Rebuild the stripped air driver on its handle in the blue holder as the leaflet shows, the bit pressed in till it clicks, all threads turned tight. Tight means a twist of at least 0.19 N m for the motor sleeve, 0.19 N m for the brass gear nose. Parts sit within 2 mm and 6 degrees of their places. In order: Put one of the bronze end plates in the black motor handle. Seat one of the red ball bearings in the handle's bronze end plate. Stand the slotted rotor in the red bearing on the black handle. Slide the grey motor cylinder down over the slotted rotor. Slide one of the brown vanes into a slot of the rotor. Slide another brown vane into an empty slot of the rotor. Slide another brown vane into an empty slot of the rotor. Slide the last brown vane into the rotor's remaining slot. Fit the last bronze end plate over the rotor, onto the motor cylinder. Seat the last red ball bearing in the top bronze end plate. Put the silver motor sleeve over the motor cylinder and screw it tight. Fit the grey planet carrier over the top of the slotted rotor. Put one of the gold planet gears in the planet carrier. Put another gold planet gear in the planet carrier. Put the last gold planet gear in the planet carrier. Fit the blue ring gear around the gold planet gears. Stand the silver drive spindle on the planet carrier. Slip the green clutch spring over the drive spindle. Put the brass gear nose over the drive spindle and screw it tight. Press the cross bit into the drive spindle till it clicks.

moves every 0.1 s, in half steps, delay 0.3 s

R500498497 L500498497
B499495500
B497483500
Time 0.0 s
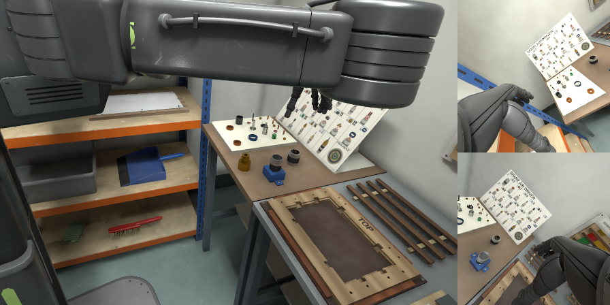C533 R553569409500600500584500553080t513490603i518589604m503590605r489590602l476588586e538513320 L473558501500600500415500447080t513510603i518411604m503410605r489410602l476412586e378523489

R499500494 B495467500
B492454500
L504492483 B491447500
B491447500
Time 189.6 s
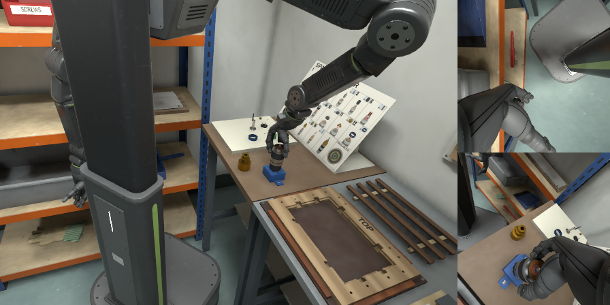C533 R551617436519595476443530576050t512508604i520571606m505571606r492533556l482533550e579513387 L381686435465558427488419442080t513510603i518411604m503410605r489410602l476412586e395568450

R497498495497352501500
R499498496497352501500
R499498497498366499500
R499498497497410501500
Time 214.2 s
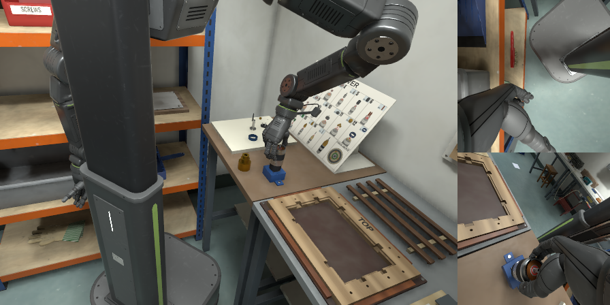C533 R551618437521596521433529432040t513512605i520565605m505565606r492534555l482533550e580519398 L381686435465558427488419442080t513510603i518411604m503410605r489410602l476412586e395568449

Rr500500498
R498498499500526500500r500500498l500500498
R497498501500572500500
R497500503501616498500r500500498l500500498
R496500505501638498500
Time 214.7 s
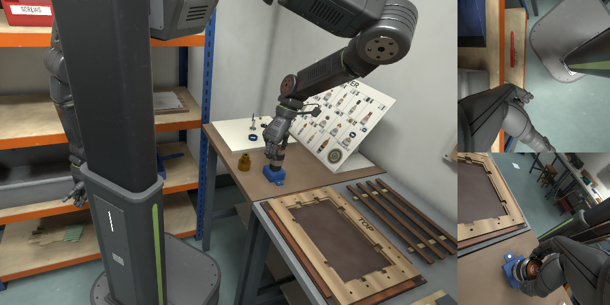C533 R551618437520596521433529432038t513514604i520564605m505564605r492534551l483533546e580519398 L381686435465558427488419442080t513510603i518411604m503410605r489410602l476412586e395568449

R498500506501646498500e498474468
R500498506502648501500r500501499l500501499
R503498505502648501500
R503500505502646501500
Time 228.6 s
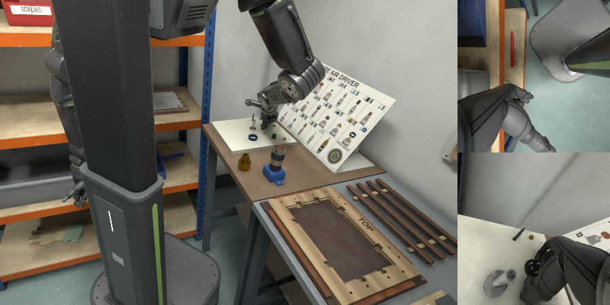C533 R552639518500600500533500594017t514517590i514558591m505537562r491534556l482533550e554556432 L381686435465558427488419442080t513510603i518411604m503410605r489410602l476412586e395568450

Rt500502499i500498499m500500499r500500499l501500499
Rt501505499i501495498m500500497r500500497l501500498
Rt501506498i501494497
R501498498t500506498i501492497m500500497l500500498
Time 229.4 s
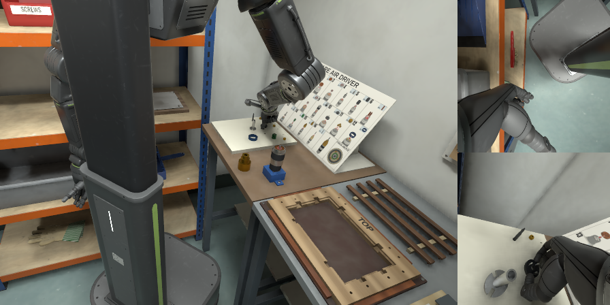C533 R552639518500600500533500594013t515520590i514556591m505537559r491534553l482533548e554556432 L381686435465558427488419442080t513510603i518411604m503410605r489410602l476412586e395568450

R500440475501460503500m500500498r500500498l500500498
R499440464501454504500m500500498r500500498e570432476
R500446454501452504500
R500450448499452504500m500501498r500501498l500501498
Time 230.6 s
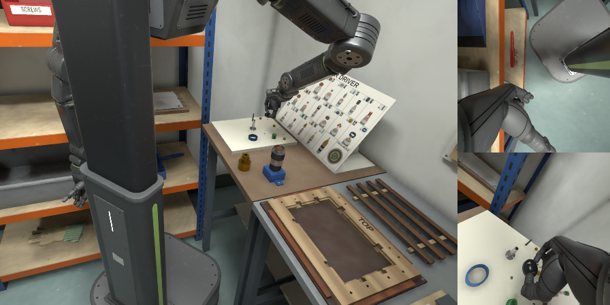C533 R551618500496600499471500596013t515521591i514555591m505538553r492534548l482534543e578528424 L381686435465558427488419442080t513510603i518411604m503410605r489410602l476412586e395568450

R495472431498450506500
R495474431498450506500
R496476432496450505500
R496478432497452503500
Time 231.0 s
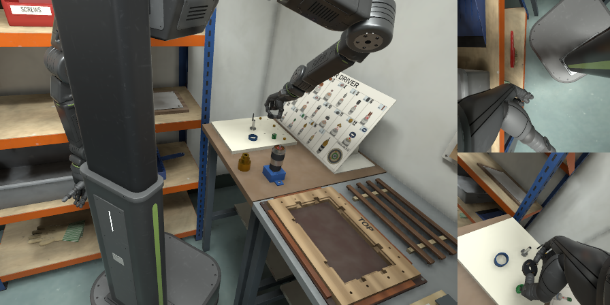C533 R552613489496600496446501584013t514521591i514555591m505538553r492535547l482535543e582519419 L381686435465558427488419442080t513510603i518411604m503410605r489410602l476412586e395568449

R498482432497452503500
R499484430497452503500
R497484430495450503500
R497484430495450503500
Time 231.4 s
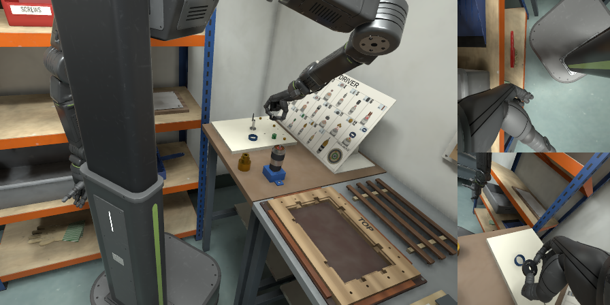C533 R551609477495600494425500566013t514521591i514555591m505538553r492535547l482535543e582518411 L381686435465558427488419442080t513510603i518411604m503410605r489410602l476412586e395568449

R497486430496452501500
R497488430496452501500e502482486
R497490430496452501500
R497492430494450500500
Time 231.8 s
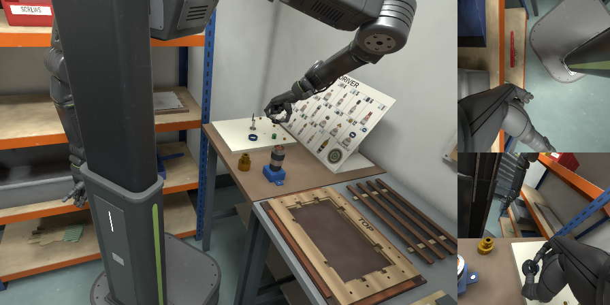C533 R551606466496599491409500542013t514521591i514555591m505538553r492535547l482535543e582516406 L381686435465558427488419442080t513510603i518411604m503410605r489410602l476412586e395568449

R497494430494452500500
R500498429494452500500
R498502428496452501500
R498510432496452499500
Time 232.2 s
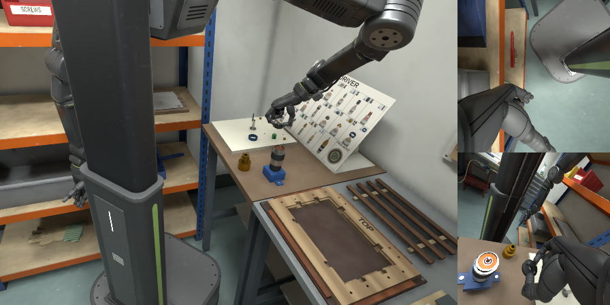C533 R551605454498599488401500515013t514521591i514555591m505538553r492535547l482535543e583514403 L381686435465558427488419442080t513510603i518411604m503410605r489410602l476412586e395568450

R497520449496460499500
R498526466496470499500
R497522482
R498512493498492499500t500503498i501495499r500501500
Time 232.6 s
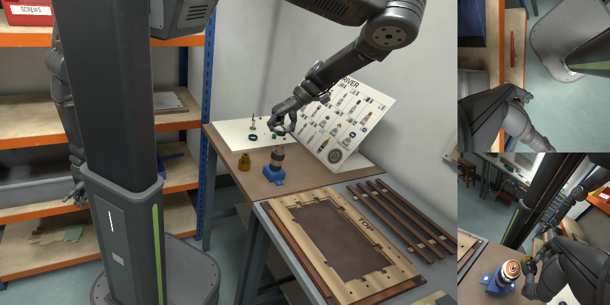C533 R551605442502599486401500487012t514521591i514555591m505538553r492535547l482535543e582513400 L381686435465558427488419442080t513510603i518411604m503410605r489410602l476412586e395568450

Rt500501498i501497499m500500501
Rm500499502r500500501l501499501
R498498499r500499502
Rm500500502l501499502
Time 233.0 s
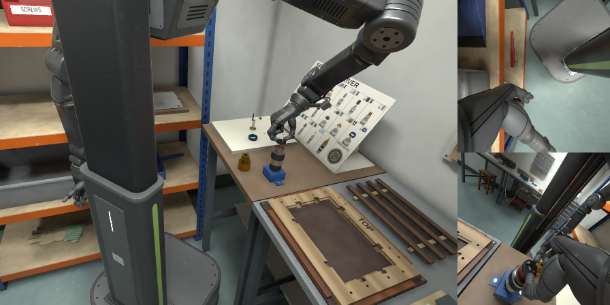C533 R551609437504599485403500474013t514522591i514556592m505538553r492536547l482535543e582514402 L381686435465558427488419442080t513510603i518411604m503410605r489410602l476412586e395568450

hold
hold
R497498501
hold
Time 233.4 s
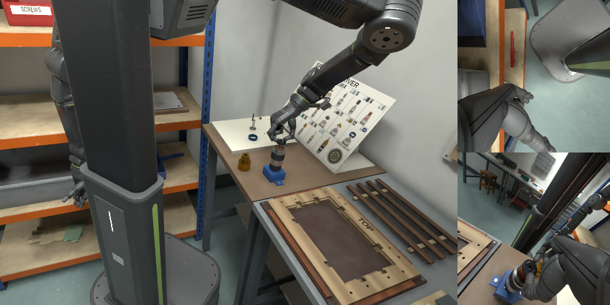C533 R551609437504599485403500474012t514521590i515556592m505537555r492535549l482534544e582515402 L381686435465558427488419442080t513510603i518411604m503410605r489410602l476412586e395568450

hold
R497500501503492505500
R497502503503484509500
R497504503506478514500
R499506502506478514500
R497504501
R498502499503492505500
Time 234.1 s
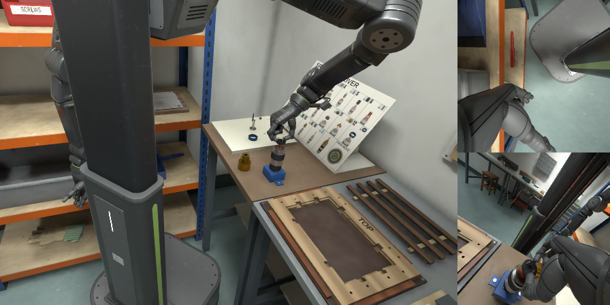C533 R551609437503599486404499472013t514521590i515556592m505538556r492535549l482534545e582515402 L381686435465558427488419442080t513510603i518411604m503410605r489410602l476412586e395568450

hold
R498498499
hold
hold
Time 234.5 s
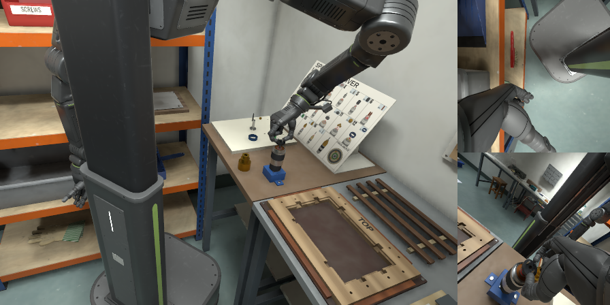C533 R551610438497599489408493461013t514521590i515556592m505538556r492535549l482534545e582516404 L381686435465558427488419442080t513510603i518411604m503410605r489410602l476412586e395568450

R498502499
R498504499
R498506499
R498504499
R498506499t500501500i500495498r500500501
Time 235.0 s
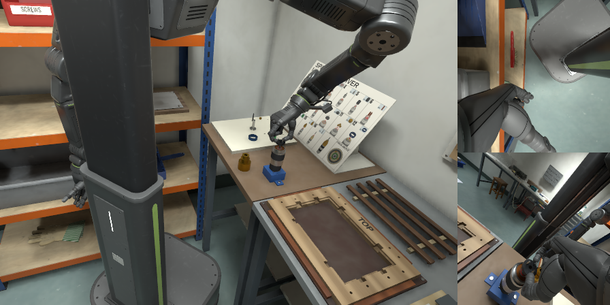C533 R551610438497599489408493461013t514521590i515556592m505538556r492535549l482534545e582516404 L381686435465558427488419442080t513510603i518411604m503410605r489410602l476412586e395568450

R498506499
R498506499
R499506502
hold
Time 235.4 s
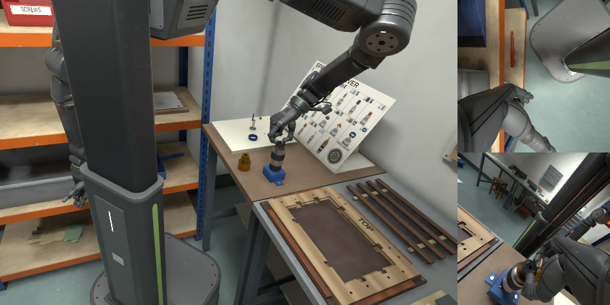C533 R551611438497599489408493461013t514521590i514556592m505538556r492535550l482534545e582517405 L381686435465558427488419442080t513510603i518411604m503410605r489410602l476412586e395568450

R497502501
R498500499
hold
hold
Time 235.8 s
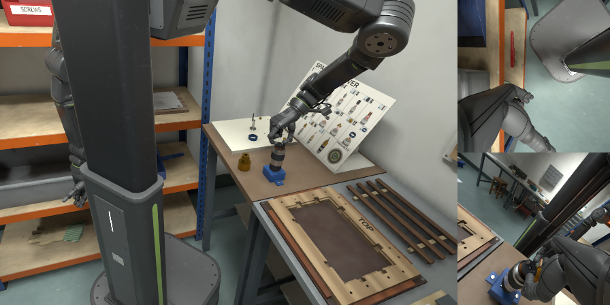C533 R551612438497599489408493461013t514521591i514555592m505538556r492535550l482534545e582518405 L381686435465558427488419442080t513510603i518411604m503410605r489410602l476412586e395568450

R498502499
R498504499
R498506499
R498506499
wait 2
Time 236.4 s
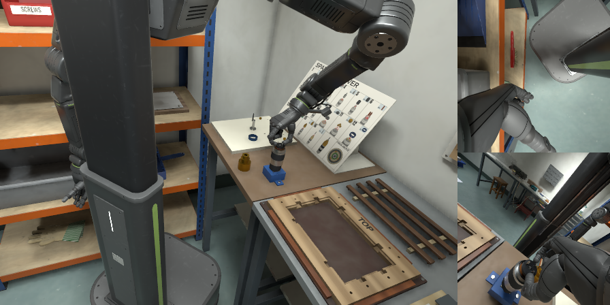C533 R551612438497599489408493461013t514521591i514555592m505538556r492535550l482534545e582518405 L381686435465558427488419442080t513510603i518411604m503410605r489410602l476412586e395568450

hold
Ri501497498
Rt500501500i500499500
Rt500499500i500501500
Rt500498500
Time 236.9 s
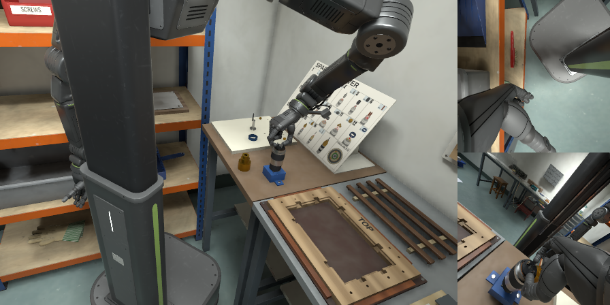C533 R551613438497599489408493461013t514521591i514555592m505538556r492535550l482534545e582518406 L381686435465558427488419442080t513510603i518411604m503410605r489410602l476412586e395568450

Rt500497500i500503500
Rt499493500i499508500m500499503r500500502l500500501
Rt499496500m500499504r500499504l500500502
Rm500500505l500500502
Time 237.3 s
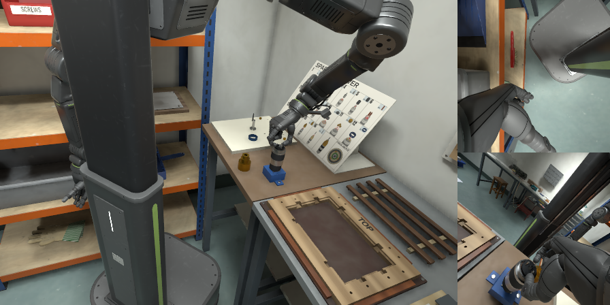C533 R551613438497599489408493461014t514520591i514556592m505538556r492535550l482534545e582518406 L381686435465558427488419442080t513510603i518411604m503410605r489410602l476412586e395568450

Rm500500504
Rr500500502l500500501
Rl500500501
Rl500500501
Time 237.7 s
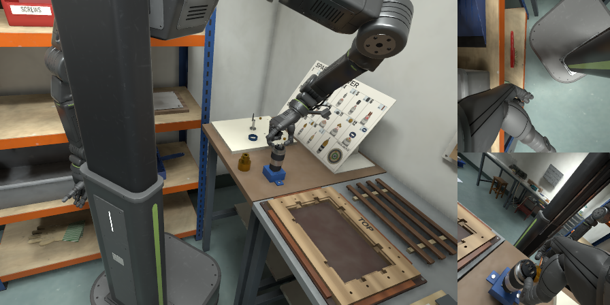C533 R551613438497599489408493461022t513515591i513564592m505537560r492534553l482534547e582518406 L381686435465558427488419442080t513510603i518411604m503410605r489410602l476412586e395568450

hold
R498492499l500499502
R498484499
R498474499
R497466501
R497460501
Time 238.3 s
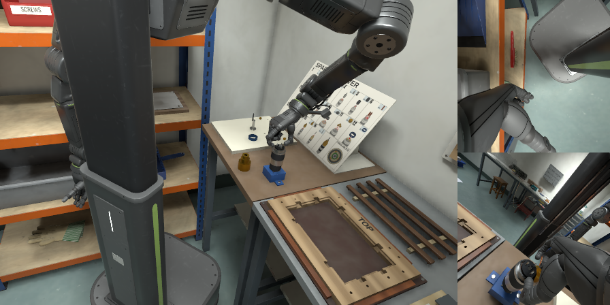C533 R551613438497599489408493461022t513515591i513564592m505537562r492534555l482534549e582518405 L381686435465558427488419442080t513510603i518411604m503410605r489410602l476412586e395568450

R497460501
R498470499
hold
hold
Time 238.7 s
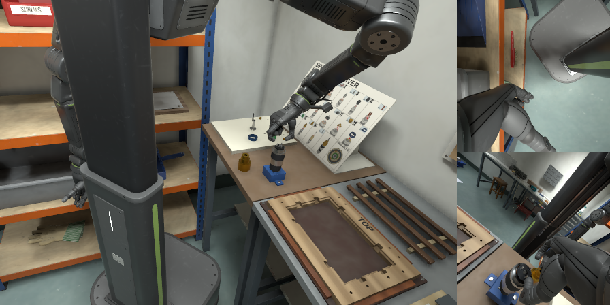C533 R551608438497599489408493461022t513515591i513564592m505537562r492534555l482533550e582516403 L381686435465558427488419442080t513510603i518411604m503410605r489410602l476412586e395568450

hold
hold
R503488516500512500500t501505500i501495500
R509480532503524499500
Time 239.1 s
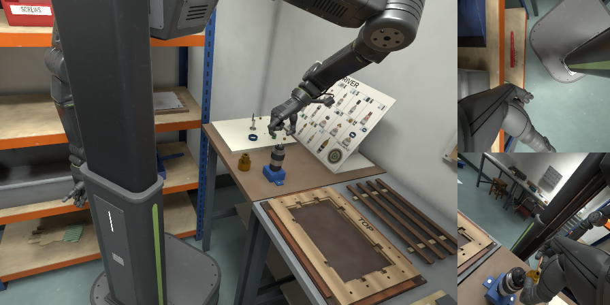C533 R551604438497599489408493461022t513515591i513564592m505537562r492534555l482533550e582514401 L381686435465558427488419442080t513510603i518411604m503410605r489410602l476412586e395568450

R517480554503536499500i501495500e504488508
R523490568503542499500i500496500
R526502577503544499500t500501500
R527510580505546497500t500502500
R527516580505548497500t499500499i500498499
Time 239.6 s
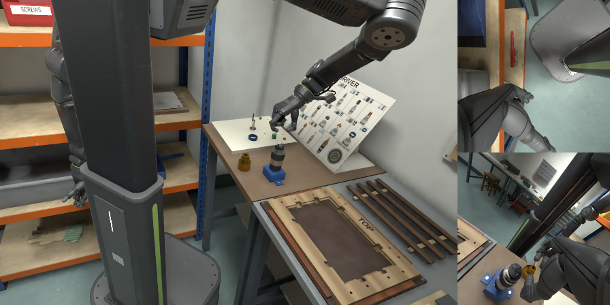C533 R552602442496599490404494471016t514519591i514559592m505537562r492534555l482533550e583513401 L381686435465558427488419442080t513510603i518411604m503410605r489410602l476412586e395568450

R526520577505548497500t500503498i501495498m500500499r500500499l500500499
R526526577503548497500t500500499i500499500m500500501r499500500l501500500
R524528577503548497500t501501500i500501500m500500501
R524532577504548495500m500500501
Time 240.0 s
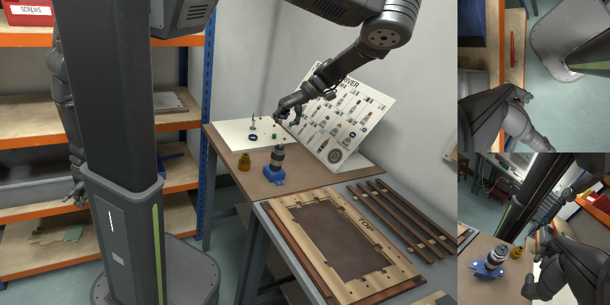C533 R557603455495600493400495497012t514521591i514556592m505537562r492534555l482533550e583514406 L381686435465558427488419442080t513510603i518411604m503410605r489410602l476412586e395568450

R525536575504548495500t500500501e495524536
R523540572504546495500
R522544570504546495500
R521548567504548495500
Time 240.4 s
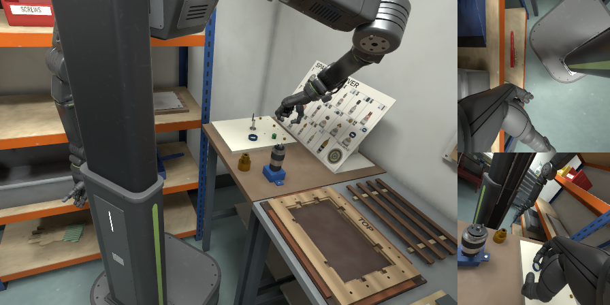C533 R561607467494600495402496521011t514522590i515555591m505536563r491534555l482533550e582519411 L381686435465558427488419442080t513510603i518411604m503410605r489410602l476412586e395568450

R520552563504548495500
R519558559502548494500
R517562554502548494500
R513568544502546494500
